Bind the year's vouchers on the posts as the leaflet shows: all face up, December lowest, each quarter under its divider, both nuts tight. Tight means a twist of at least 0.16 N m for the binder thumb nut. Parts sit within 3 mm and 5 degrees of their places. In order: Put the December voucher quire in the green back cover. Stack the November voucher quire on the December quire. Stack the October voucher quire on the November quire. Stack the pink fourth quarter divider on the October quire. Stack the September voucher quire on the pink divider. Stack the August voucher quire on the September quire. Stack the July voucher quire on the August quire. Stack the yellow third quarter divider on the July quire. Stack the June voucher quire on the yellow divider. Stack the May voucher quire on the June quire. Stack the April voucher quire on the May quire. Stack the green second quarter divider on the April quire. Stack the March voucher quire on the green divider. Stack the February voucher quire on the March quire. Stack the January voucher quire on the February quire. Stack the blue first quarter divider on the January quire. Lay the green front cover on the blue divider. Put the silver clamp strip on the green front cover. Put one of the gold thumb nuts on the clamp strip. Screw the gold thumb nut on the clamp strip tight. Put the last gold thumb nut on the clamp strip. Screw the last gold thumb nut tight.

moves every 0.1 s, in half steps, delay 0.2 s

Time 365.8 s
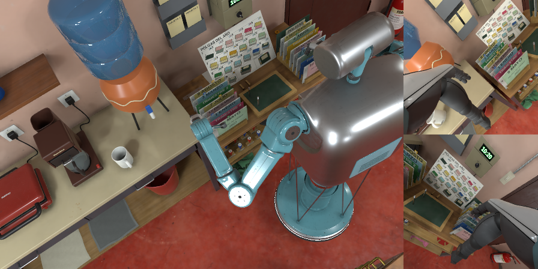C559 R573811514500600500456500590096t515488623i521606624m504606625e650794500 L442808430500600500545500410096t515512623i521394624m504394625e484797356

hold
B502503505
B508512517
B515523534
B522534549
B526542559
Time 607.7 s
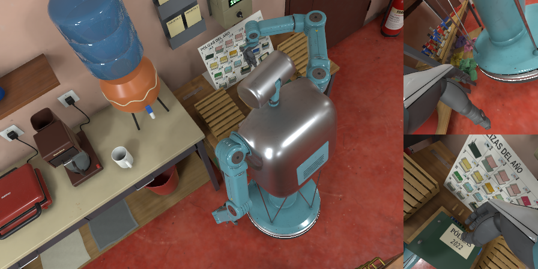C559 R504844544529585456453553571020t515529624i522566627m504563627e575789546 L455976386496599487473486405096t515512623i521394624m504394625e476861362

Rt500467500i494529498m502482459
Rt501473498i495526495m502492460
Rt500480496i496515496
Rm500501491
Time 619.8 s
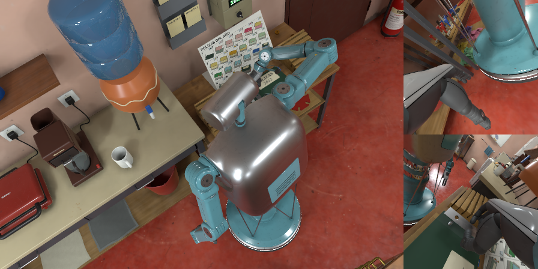C559 R501867518501600500415500447010t518529607i518563608m506545563e583796511 L426976362497599486480486403096t515512623i521394624m504394625e448861340

R500500500
R500502500502498498500
R500506500502498496500
R498508500502498496500
R500508500501498494500
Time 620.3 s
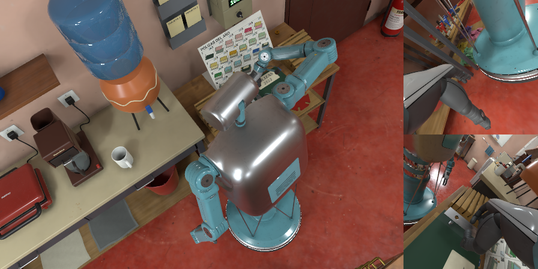C559 R501867518501600500416501446010t518529607i518563608m506545563e582796511 L426976362497599486480486403096t515512623i521394624m504394625e448861340

R500510500501496492500
R500510500501496494500
R498510500502498496500
R500510500500500496500
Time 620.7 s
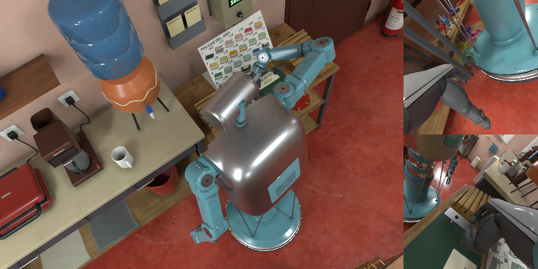C559 R501869518506600501417506444010t518529607i518563608m506545563e580796513 L426976362497599486480486403096t515512623i521394624m504394625e448861340

R500510500498500496500
R500510502
R500510500498500498500
R500510500498500498500
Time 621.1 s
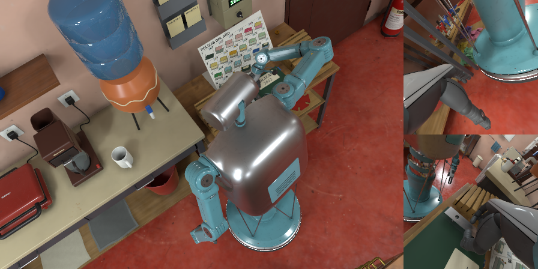C559 R501871518509600501418508444010t518529607i518563608m506545563e578797514 L426976362497599486480486403096t515512623i521394624m504394625e448861340

R498510500498500498500
R498510500498500498500
R500508500498500498500
R500506500
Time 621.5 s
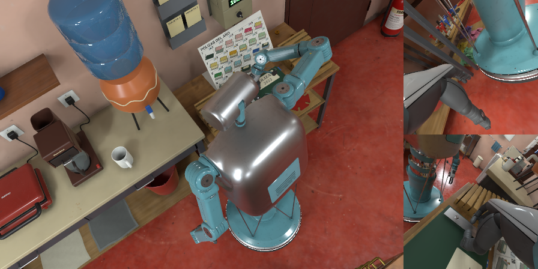C559 R501874518510599499418508444010t518529607i518563608m506545563e577797515 L426976362497599486480486403096t515512623i521394624m504394625e448861340

hold
Rt499510494m500500499
hold
hold
Rt500505497i501495498
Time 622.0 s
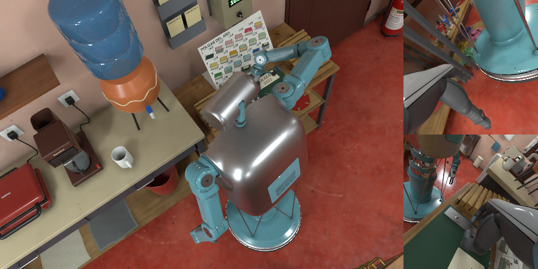C559 R501875518511599498418508443010t518529607i518563608m506545563e576797516 L426976362497599486480486403096t515512623i521394624m504394625e448861340

Rt501500500i500499500m500500501
R500502500498500500500t500499500i500501500
Rt500498500i500502500
Rt499497500i499503500
Rt499497500i499504500
Rt499497499i499507500m500499504
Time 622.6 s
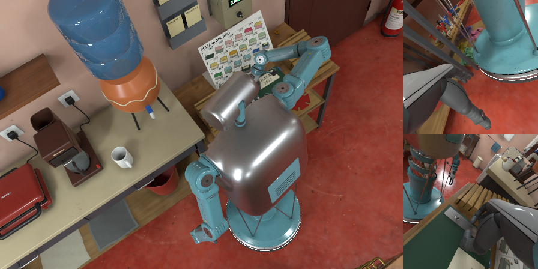C559 R501875518510599498418507444011t518528607i518563607m506545563e576798516 L426976362497599486480486403096t515512623i521394624m504394625e448861340

Rm500500506
Ri499505501m500500506
Rm500500506
R500496500i500499500m500499505
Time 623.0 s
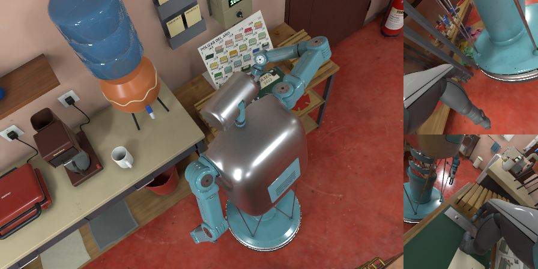C559 R501875518510599498418507443018t517524606i517569607m506544567e576798516 L426976362497599486480486403096t515512623i521394624m504394625e448861340

R500488500
R500478500
R500468502i500499500
R503458512502506502500
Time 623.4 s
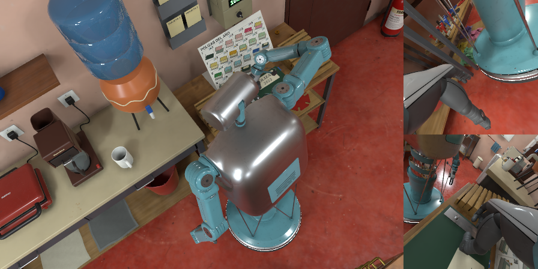C559 R501874518510599498418507443018t517524606i517571608m506544574e576797516 L426976362497599486480486403096t515512623i521394624m504394625e448861340

R509446529503516506500
R512440543503524508500
R515440553503530510500
R513446553503528510500
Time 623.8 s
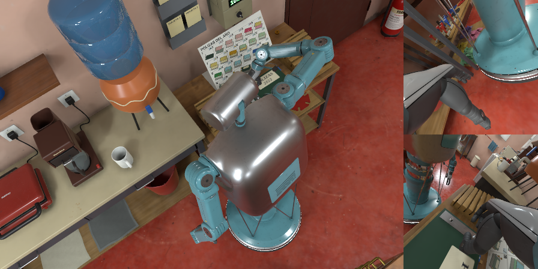C559 R502865521508600498415506448018t517524606i517570608m506543574e580796513 L426976362497599486480486403096t515512623i521394624m504394625e448861340

R512458541503522508500
R508474525503514506500
R503490512500508502500
hold
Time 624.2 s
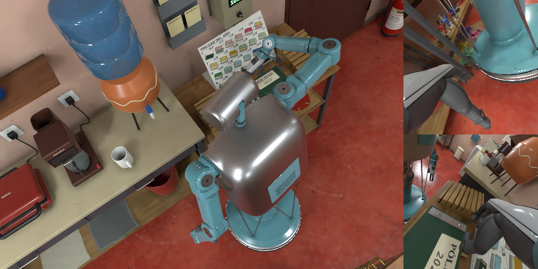C559 R504854531501600500406501465018t517524606i517570608m506543574e586794508 L426976362497599486480486403096t515512623i521394624m504394625e448861340

R500500500500500500500
hold
hold
Rt500500501i500501502m500500501
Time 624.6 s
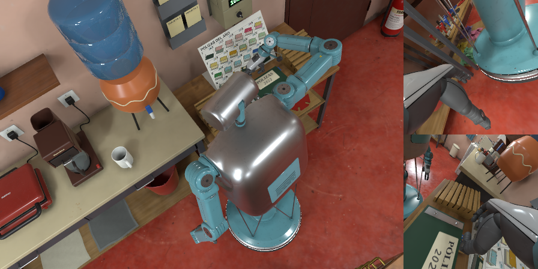C559 R505852533500600500405500469018t517524606i517570608m506543574e586794507 L426976362497599486480486403096t515512623i521394624m504394625e448861340

Rt501495509i500508511m499501512
Rt502482517i502522517m499510532
Rt499471515i503530513m499540546
Rt498471507i505524504m501559536
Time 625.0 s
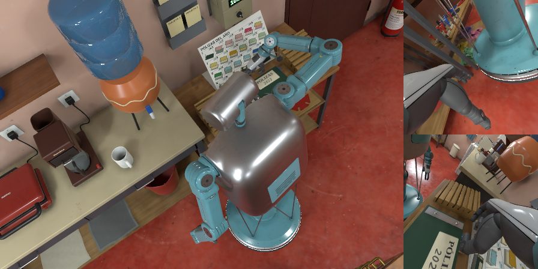C559 R505852533500600500405500469024t517520612i517576616m506543583e587794507 L426976362497599486480486403096t515512623i521394624m504394625e448861340

Rt499483501i504508500m501550516
Rt499492498i504503499m501525501
Rm501509499
hold
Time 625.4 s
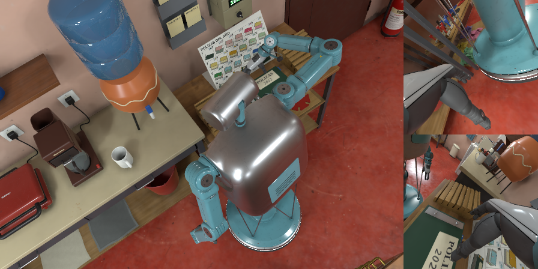C559 R505852533500600500405500469096t516490624i522602625m506601626e587794507 L426976362497599486480486403096t515512623i521394624m504394625e448861340

hold
hold
B499498501
B497494504
R500500500 B493488508
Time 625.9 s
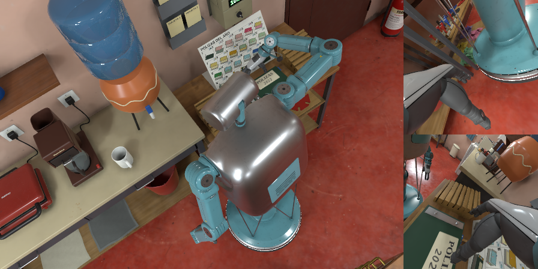C559 R505852533500600500405500469096t516487623i523602625m507606625e586794507 L426976362497599486480486403096t515512623i521394624m504394625e448861340

B489480513
B485473518
B482466523
B479460527
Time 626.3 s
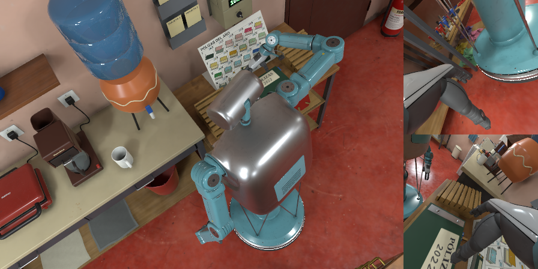C559 R508852534500600500406500466096t516487623i523602625m507606625e589794511 L434976362498599486483486402096t515512623i521394624m504394625e455861340

B476455531
B474450534
B472446537
B471443539
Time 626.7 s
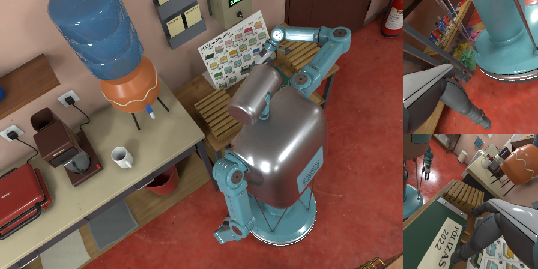C559 R516852540500600500409500458096t516487623i523603625m507606625e599794523 L458976362499599486491486401096t515512623i521394624m504394625e479861342

B470441540
B469439541
B468438541
B468439541
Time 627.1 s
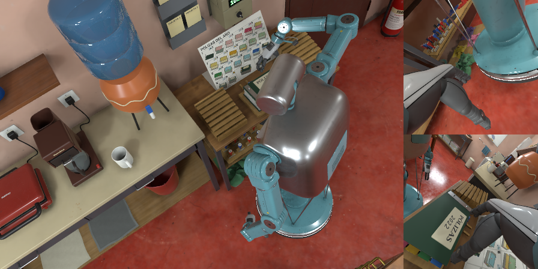C559 R526852550500600500415500447096t516487623i523603625m507606625e610794542 L490976365500599486503486401096t515512623i521394624m504394625e513861348

B469441541
B471443540
B472445537
B473449534
